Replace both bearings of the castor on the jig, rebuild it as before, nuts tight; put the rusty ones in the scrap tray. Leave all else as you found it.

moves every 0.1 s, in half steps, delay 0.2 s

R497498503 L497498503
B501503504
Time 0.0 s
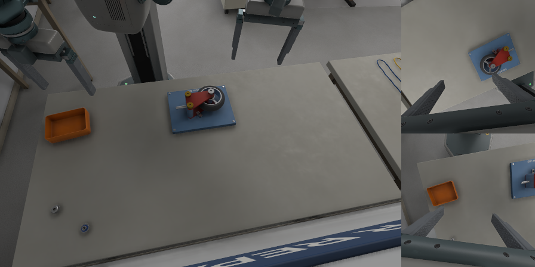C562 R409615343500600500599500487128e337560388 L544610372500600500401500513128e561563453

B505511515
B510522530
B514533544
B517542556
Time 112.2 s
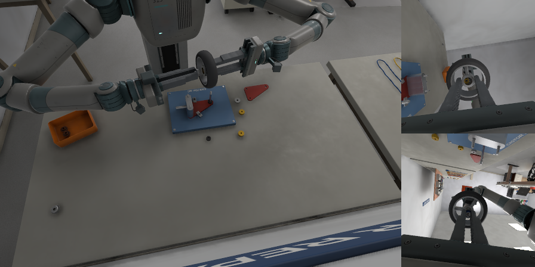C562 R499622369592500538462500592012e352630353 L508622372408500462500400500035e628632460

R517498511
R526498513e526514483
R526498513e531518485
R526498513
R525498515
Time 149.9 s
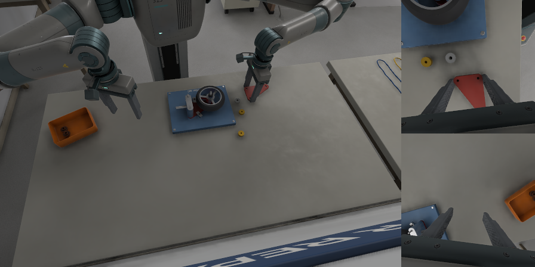C562 R437649344501600500403501523080e354603349 L558681396500600500479500598077e627609447

R450494478
R474496490
hold
hold
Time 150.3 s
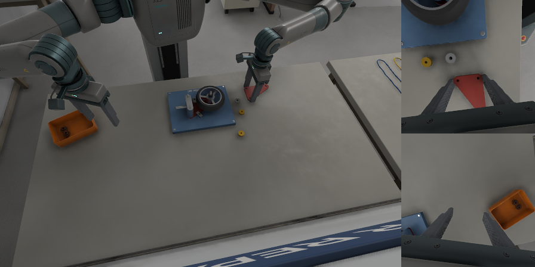C562 R421648337501600500403501523080e342603358 L558681396500600500479500598077e627609447

hold
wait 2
R503498503
R506498503 L503500503
hold
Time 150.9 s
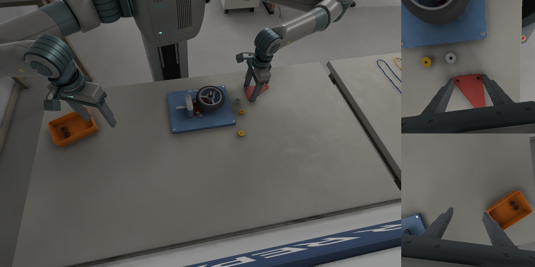C562 R420647336500600499403501523080e341603359 L558681396500600500479500598077e627609447

hold
hold
hold
L499488501
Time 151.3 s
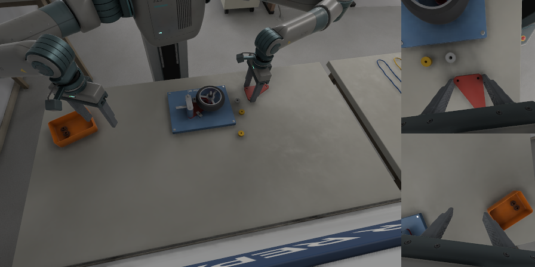C562 R421647336500600499403501523080e342603359 L559681396500600500479500598077e627609447

L499472501
L489442498
L477418492
L453400483
L431396474
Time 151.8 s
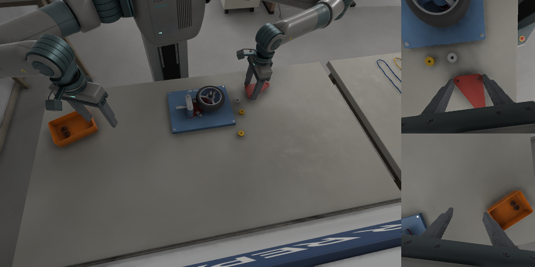C562 R421647336500600499403500523080e342603359 L558676396500600500479500598077e627607447

L408404464e445436400
L392420457e428436387
L379448454501502501500e415450380
L371470451
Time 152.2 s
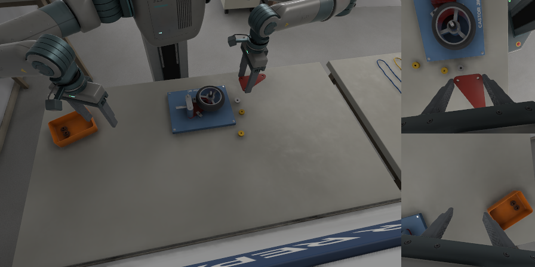C562 R421648336500600499403500523080e342603359 L546659391500600500479500598077e621596435

L368488451
L367496450
L367498450
L369500450
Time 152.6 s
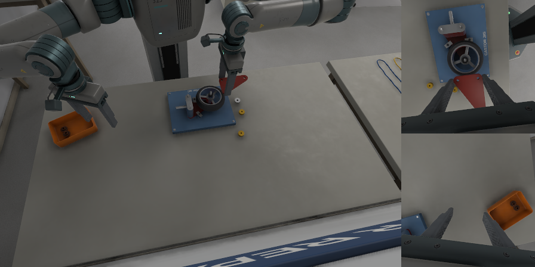C562 R421648336500600499403500523080e342604359 L523653382500600501479499598077e605589413

L381502455
L397508461e404498438
L428514474
L457516485
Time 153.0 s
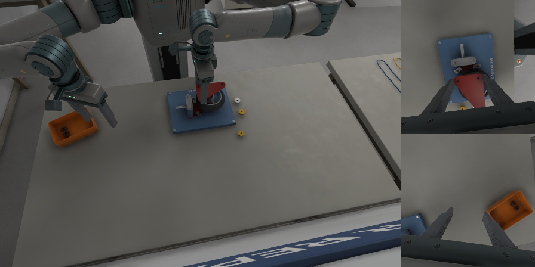C562 R420648336500600499403500523080e342603359 L501654373500600501479499598077e585588396

L483512495
hold
L501500501
hold
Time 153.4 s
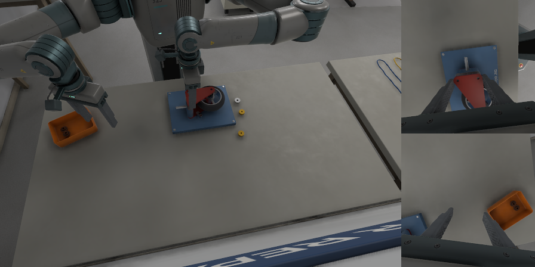C562 R421648336500600499403501523080e342603358 L493657369500600500479500598077e575588390

hold
L501502501499502499500
L501508501
L499510501
L500510503
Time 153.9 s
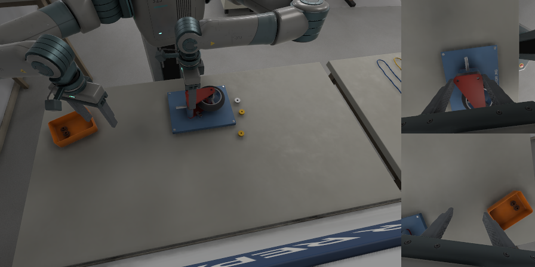C562 R421648336500600499403501523080e342603359 L493657369500600500480500598077e575588390

L500506503
hold
hold
hold
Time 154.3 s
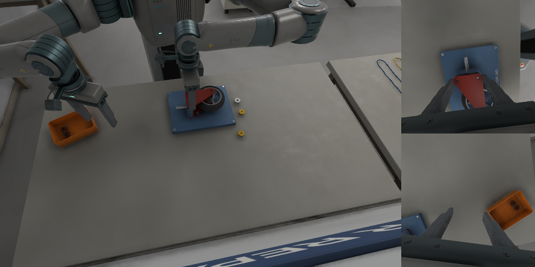C562 R421648336500600499403501523080e342603359 L493659369501600500480500598077e575589389

hold
L501504501
L501510501
L501514501
L501514501
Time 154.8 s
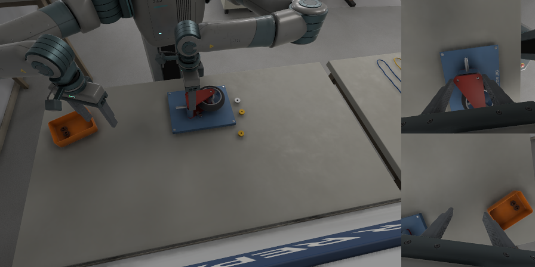C562 R421648336500600499403501523080e342603359 L493660369500600500480500598076e575590389

hold
L501504501500500500514
hold
hold
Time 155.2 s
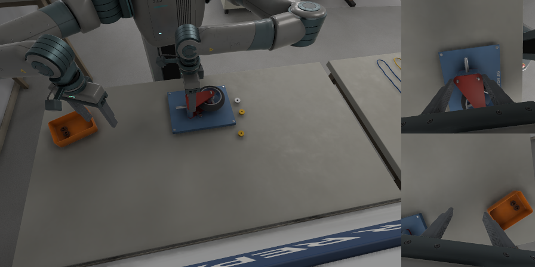C562 R421648336500600499403501523080e342603359 L493662369500600500480500598076e575592389

L500500503
hold
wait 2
L501484501
L506470503
